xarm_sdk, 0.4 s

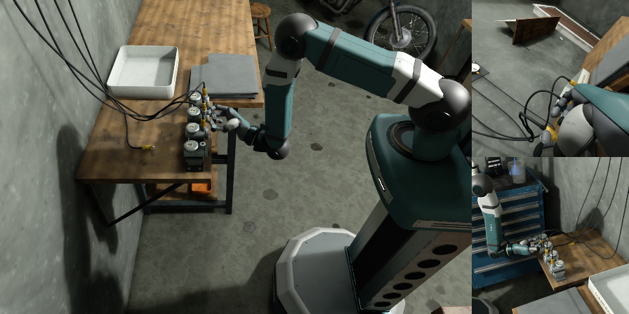R 584 -183 109, 95 25 16, 25 -97 4, 16, tips 17 25 106, 17 69 108, 7 44 74. Base. Camera 492 563 771, -1 -67 -74, -100 -4 4
arm.set_servo_cartesian([583.9, -183.4, 109.5, 15.1, -80.7, 179.5])
arm.set_gripper_position(140)
arm.move_thumb(17.4, 25.3, 106.5)
arm.move_index(17.2, 68.6, 107.6)
arm.move_middle(6.5, 43.5, 73.7)
base.move(0.0, 0.0, 0.0)

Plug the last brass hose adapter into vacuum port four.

arm.set_servo_cartesian([575.2, -181.7, 169.7, 142.0, -80.7, 51.7])
arm.set_gripper_position(154)
arm.move_thumb(16.6, 24.3, 106.5)
arm.move_index(16.4, 69.9, 107.5)
arm.move_middle(6.6, 43.6, 73.7)
